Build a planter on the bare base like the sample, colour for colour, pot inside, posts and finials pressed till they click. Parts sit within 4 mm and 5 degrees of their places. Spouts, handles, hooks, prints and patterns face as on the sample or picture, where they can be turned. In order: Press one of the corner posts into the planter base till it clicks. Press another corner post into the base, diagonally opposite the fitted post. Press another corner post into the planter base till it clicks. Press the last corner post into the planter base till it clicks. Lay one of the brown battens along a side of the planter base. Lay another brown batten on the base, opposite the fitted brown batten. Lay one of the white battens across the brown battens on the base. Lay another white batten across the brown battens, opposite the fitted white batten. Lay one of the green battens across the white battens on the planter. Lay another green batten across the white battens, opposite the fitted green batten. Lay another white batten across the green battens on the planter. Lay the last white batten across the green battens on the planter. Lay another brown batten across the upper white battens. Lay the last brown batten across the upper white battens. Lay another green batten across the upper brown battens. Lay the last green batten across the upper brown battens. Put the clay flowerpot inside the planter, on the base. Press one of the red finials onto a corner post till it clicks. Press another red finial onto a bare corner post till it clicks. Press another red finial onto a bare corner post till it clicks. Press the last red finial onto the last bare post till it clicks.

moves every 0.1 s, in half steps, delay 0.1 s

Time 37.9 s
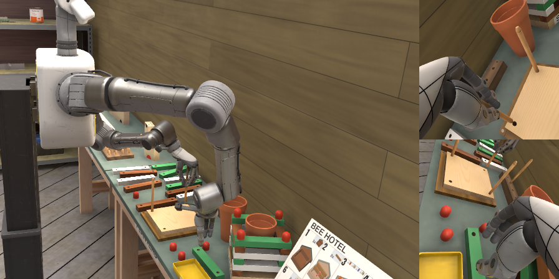C519 R509700582500600500508500600035t514525634i525576635m506576635r489577631e507571525 L491695676500600500401500517000t517458634i525445635m507440636r489448632e391666722

L497502501t499492498
L497508501t499492498
L497512501501500498500t499492497
L497512501t498492497
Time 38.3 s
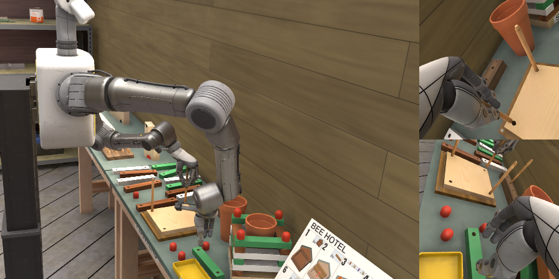C519 R509700582500600500508500600035t514525634i525576635m506576635r489577631e507571525 L491696676500600500401500517000t517458634i525445635m506440636r489448632e391666721

L497510501t498492497
L497510501t498492498
L497510501t498492498
L497510501501500498500t498492498
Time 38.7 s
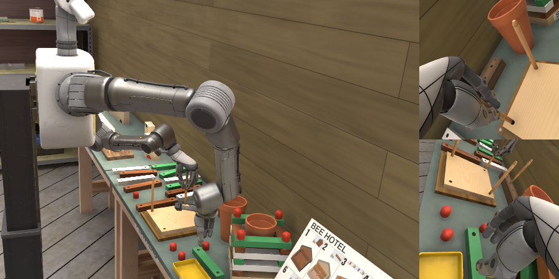C519 R509700582500600500508500600035t514525634i525576635m506576635r489577631e507571525 L491699676500600501401500517000t517458635i525445635m506440636r489448632e390666721

L497510501t498492497
L497512501t498492497m500506497
L499512502t498492497
L499510502t498492498
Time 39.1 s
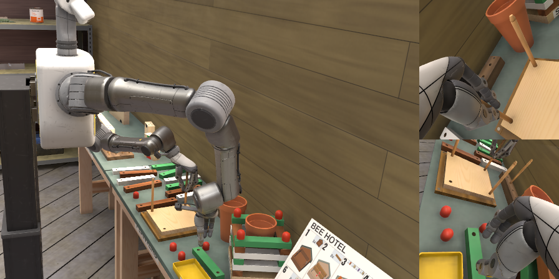C519 R509700582500600500508500600035t514525634i525576635m506576635r489577631e507571525 L491701676501600501401501517000t517458634i525445635m506441636r489448632e389667720

L497506501500500500500t498492497
Lt498492497
L497500501t497492497
Lt497492497
Lt497492497
L497510501t497492497
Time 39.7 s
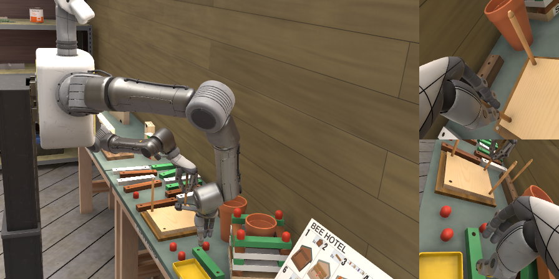C519 R509700582500600500508500600035t514525634i525576635m506576635r489577631e507571525 L491702676501600501401501517000t517458634i525445635m506441636r489448632e388667720

L497526501t497492498
L497538501t497492498
L498540499t497491498
L497532501t497491497
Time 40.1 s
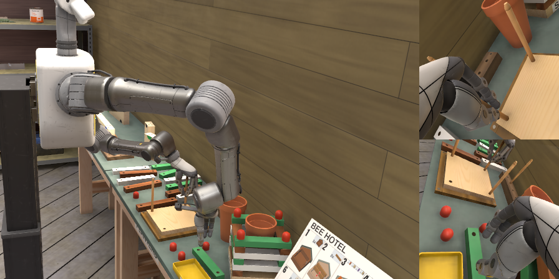C519 R509700582500600500508500600035t514525634i525576635m506576635r489577631e507571525 L491707676501600501401501517000t517459635i525445635m506442635r489448632e387668718

Lt501489497i499504499m500502500
L496512503t501487496
L497494501t501487496
L497488501t501494498i499502499m500501499
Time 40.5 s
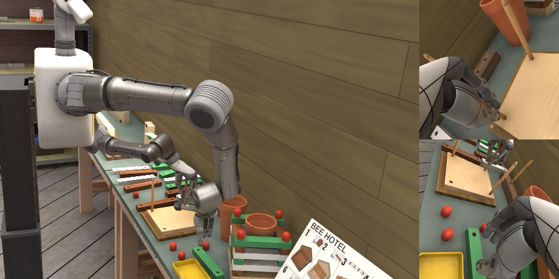C519 R509700582500600500508500600035t514525634i525576635m506576635r489577631e508571525 L491708676501600501401501517000t517459635i525445635m506442635r489448632e387668719

Lt500501500i500500499m500501499
Lt500501500m500500499r500499500
L497492501t500501500i500499500m500500499
Lt500501500i500499500m500499499r500498500
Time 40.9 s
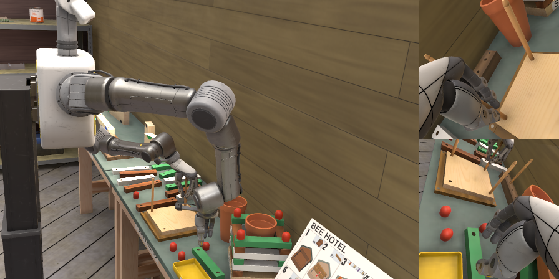C519 R509700582500600500508500600035t514525634i525576635m506576635r489577631e507571525 L491707676501600501401501517002t517461635i525444635m506441635r489448632e387668719

Lt500502500i500498500m500499499r500497500
Lt499504500i500494500m500495500r500494500
Lt499507499i501487500m500490500r500488500
Li500487500m500490501r500484500
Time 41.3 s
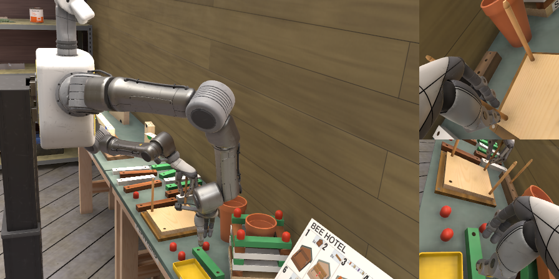C519 R509700582500600500508500600035t514525634i525576635m506576635r489577631e507571525 L491707676501600501401501517009t516464635i525440635m506438634r489443631e387668719

Li500492501m500494501r500488500
Lr500494500
hold
hold
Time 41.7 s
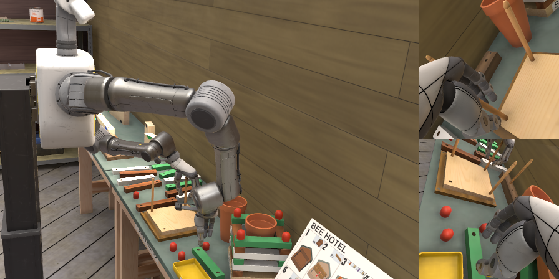C519 R509700582500600500508500600035t514525634i525576635m506576635r489577631e507571525 L491707676501600501401501517023t515469634i525430636m506430635r489429631e387668719

L497494501
L497474501m501500500
L497448501e520488518
L498422499
L500404500
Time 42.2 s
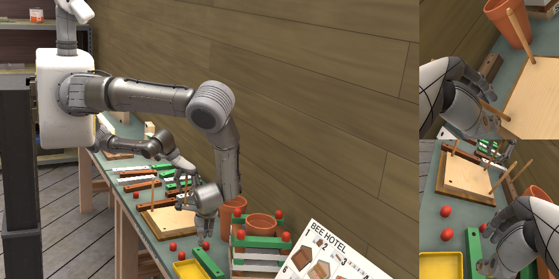C519 R509700582500600500508500600035t514525634i525576635m506576635r489577631e507571525 L491700676501600501401501517023t515469634i525430636m507430635r489429631e390666721

L505396503500502500500
L515402506500504500500
L547430514499510502500
L579462522499516502500
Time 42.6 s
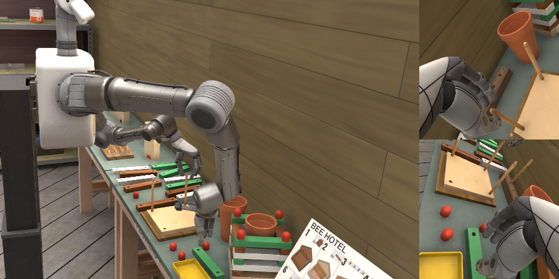C519 R509700582500600500508500600035t514525634i525576635m506576635r489577631e507571525 L493680677501600501402501518023t515469634i525430636m507430635r489429631e401661726

L598480528499522502500
L600484529500522500500
L597482530498522499500
L590486526498520499500
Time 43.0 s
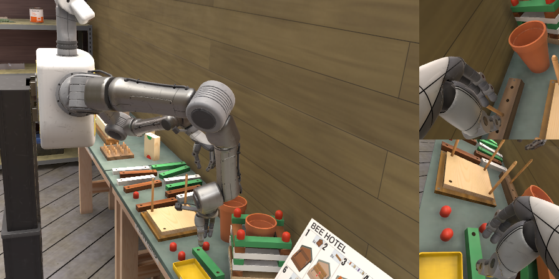C519 R509700582500600500508500600035t514525634i525576635m506576635r489577631e507571525 L513676682500600501405499533023t515469634i525430636m507430635r489429631e417651730

L570496522498514499500
L544508515499508497500
L519510508499504497500
L505504503
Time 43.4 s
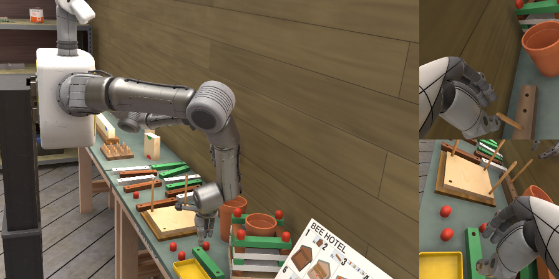C519 R509700582500600500508500600035t514525634i525576635m506576635r489577631e507571524 L526676686499600500409500541023t515469634i525430636m507430635r489429631e425646730

hold
hold
L496526500
L496552500
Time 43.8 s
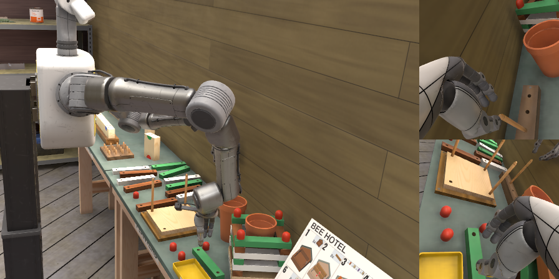C519 R509700582500600500508500600035t514525634i525576635m506576635r489577631e507571524 L527677686500600500409500542023t515469634i525430636m507430635r489429631e425647729

L495574502
L496580503
L495588502
L495584502
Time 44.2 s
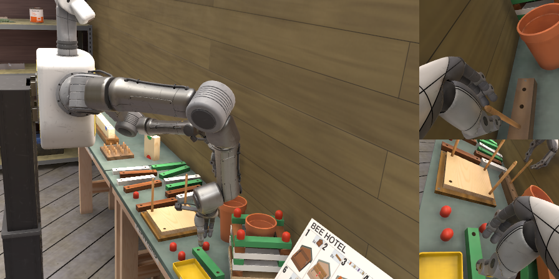C519 R509700582500600500508500600035t514525634i525576635m506576635r489577631e507571524 L527692686500600500409500542023t515469634i525430636m507430635r489429631e421652725

L495572502
L496552500
L496528500
hold
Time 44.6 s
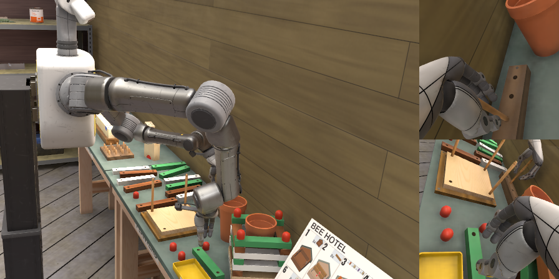C519 R509700582500600500508500600035t514525634i525576635m506576635r489577631e507571524 L526706686500600500409500542023t515469634i525430636m507430635r489429631e419655722

hold
Lt500499500i500503500m500502500r500502500
Lt501496500i500506500m500505500r500505500
Li500507499r500505500
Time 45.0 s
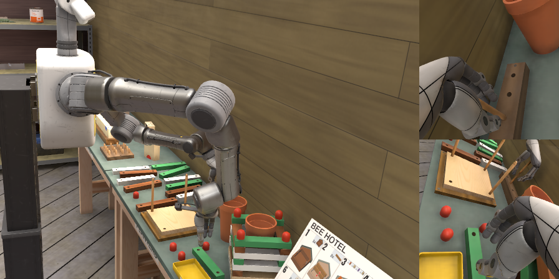C519 R509700582500600500508500600035t514525634i525576635m506576635r489577631e507571525 L526706686500600500409500542020t516468634i525432636m507432635r489431631e419655722

Lt501496500i500507499m500505500r500505500
Lt501497500i500506500m500505500r500505500
Lt500497500m500505500r500505500
Lt500497500i499505500m500505500r500505500
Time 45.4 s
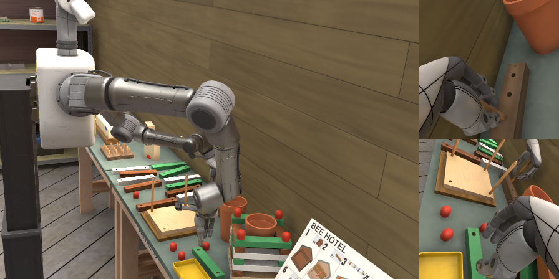C519 R509700582500600500508500600035t514525634i525576635m506576635r489577631e507571525 L526706686500600500409500542008t516463634i525440636m507438635r489438632e419655722

Lt501497501i499505500m500505500r500506500
Lt501496501m500506500r500506500
Lt500499499i500501499m500501499r500505500
Lt501494497i500503498m499501498r500505500
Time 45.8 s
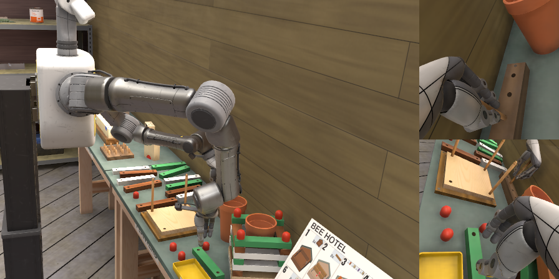C519 R509700582500600500508500600035t514525634i525576635m506576635r489577631e507571525 L526706686500600500409500542003t516462635i525444636m507442636r489445632e419655722

Lt501490496i499504498m499502498
Lt501489496i499505498
Lt500494498i499502499
Lt500495499m500504499
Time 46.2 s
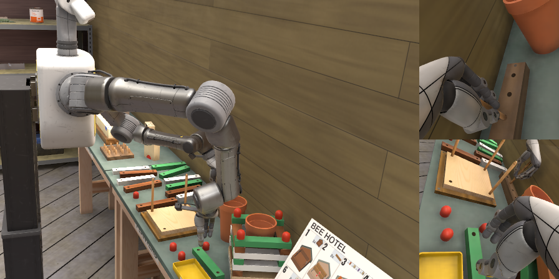C519 R509700582500600500508500600035t514525634i525576635m506576635r489577631e507571525 L526706686500600500409500542000t517459633i525445635m506441635r489448632e419655722

Lt500495499
Lt500495499
L497494501t500494498
L497474501t500494498i500503499
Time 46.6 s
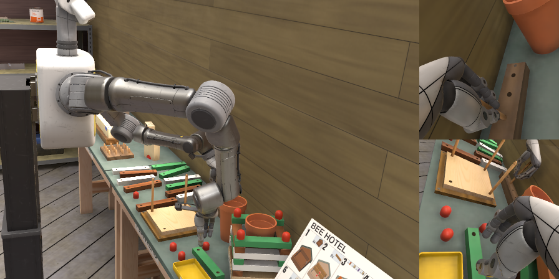C519 R509700582500600500508500600035t514525634i525576635m506576635r489577631e507571525 L526706686500600500409500542000t517460634i524445635m506442636r489448632e419655722

L497452501t500494498m500504498
L492436493t499494498
L480436482t499494498i499502500
L458450457t499494498
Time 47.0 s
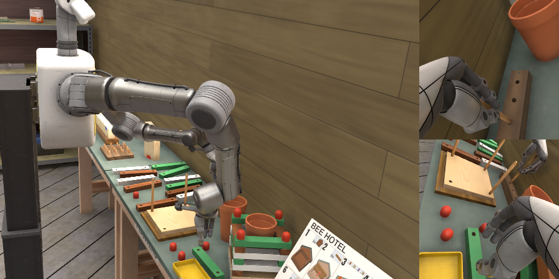C519 R509700582500600500508500600035t514525634i525576635m506576635r489577631e507571525 L525695684500600500409501542000t517460634i525445635m506442635r489448632e419653725

L435466431t499493498
L422476417t499491498i499503499
L420478413t499490497i499504498m500505498
L420480412t499490497
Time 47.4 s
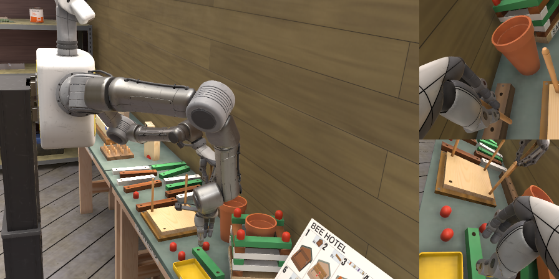C519 R509700582500600500508500600035t514525634i525576635m506576635r489577631e507571525 L511689669501600500409501541000t517459634i524445635m506441636r489448632e413659722

L420480412t499490496i500505498m500506497r500501500
L420480413t499490497
L420480413t499490497
L420480413t499490497i499503499
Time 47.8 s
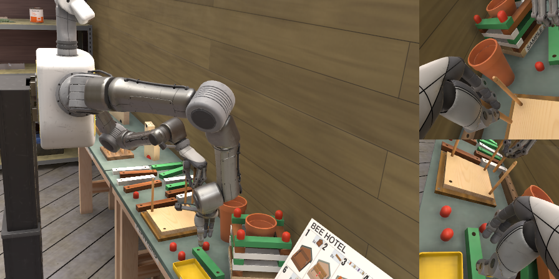C519 R509700582500600500508500600035t514525634i525576635m506576635r489577631e507571525 L495685651501600500409501541000t517459634i525447635m507442636r489449632e407666713

L421482414t499490496
L423488415t499490496
L426500422t499490497m500507497
L442526439t499490497
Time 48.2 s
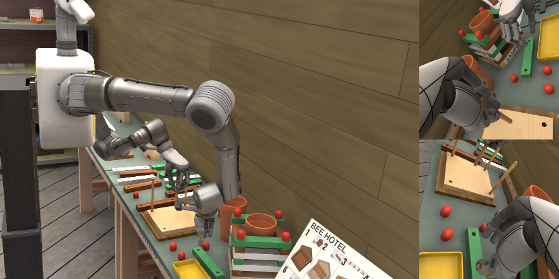C519 R509700582500600500508500600035t514525634i525576635m506576635r489577631e507571525 L480683634501600500409501541000t517459634i525446635m507441636r489449632e403671703

L458550459t499490497
L477558479t499490497m499507497
L489550492t499490497e482504504
L497530501t499490497e493500508
